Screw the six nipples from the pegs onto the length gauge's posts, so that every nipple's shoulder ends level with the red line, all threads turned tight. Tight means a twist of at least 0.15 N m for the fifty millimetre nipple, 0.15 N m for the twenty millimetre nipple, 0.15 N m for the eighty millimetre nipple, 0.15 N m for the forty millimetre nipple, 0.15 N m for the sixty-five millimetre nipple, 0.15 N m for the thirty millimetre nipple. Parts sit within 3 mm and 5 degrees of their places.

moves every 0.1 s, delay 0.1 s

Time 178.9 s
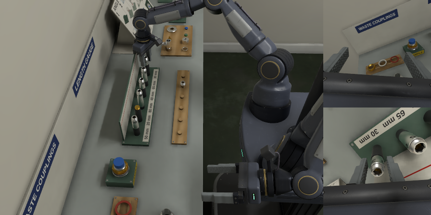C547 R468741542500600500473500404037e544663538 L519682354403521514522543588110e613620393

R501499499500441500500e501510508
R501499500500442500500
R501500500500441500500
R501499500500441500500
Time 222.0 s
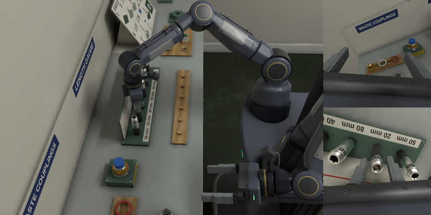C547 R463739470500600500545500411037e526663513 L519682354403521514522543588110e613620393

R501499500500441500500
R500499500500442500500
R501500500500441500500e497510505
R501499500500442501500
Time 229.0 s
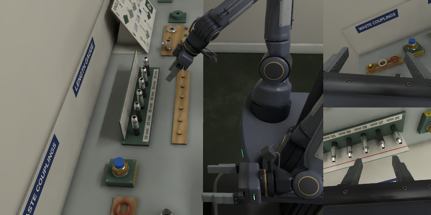C547 R496702476444582496484484403058e591623516 L519682354403521514522543588110e613620393

hold
hold
hold
hold
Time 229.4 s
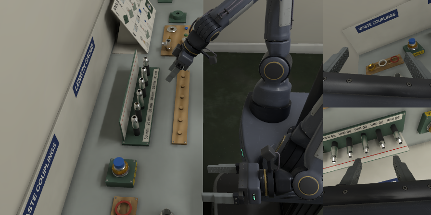C547 R496702476444583496484484403061e591623516 L519682354403521514522543588110e613620393

hold
hold
hold
hold
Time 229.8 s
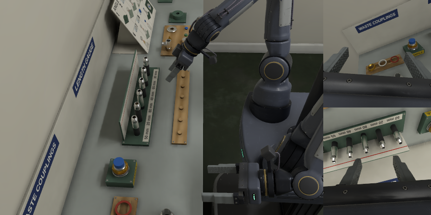C547 R496702476444583496484484403061e591623516 L519682354403521514522543588110e613620393

hold
hold
hold
hold
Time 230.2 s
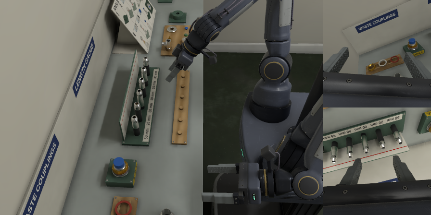C547 R496702476444583496484484403061e591623516 L519682354403521514522543588110e613620393

done
